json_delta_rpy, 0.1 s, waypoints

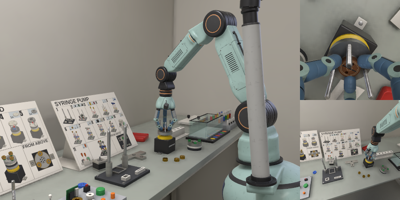R 411 -99 1017, 0 0 -100, 100 0 0, 26, tips 0 -21 146, 17 10 146, -19 11 146. Base. Camera -259 1156 1340, 51 -85 -13, -86 -52 1

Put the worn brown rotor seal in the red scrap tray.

{"arm": {"position": {"x": 0.0, "y": 0.0, "z": 8.0}, "rotation": {"roll": -0.5, "pitch": -0.1, "yaw": 0.0}, "grip": 0.08, "thumb": {"thumb_x": 0.0, "thumb_y": 8.2, "thumb_z": -3.3}, "index": {"index_x": -10.0, "index_y": -6.0, "index_z": -5.0}, "middle": {"middle_x": 11.0, "middle_y": -6.5, "middle_z": -4.7}}, "base": {"forward": 0.2, "left": -0.3, "turn_left": 0.0}}
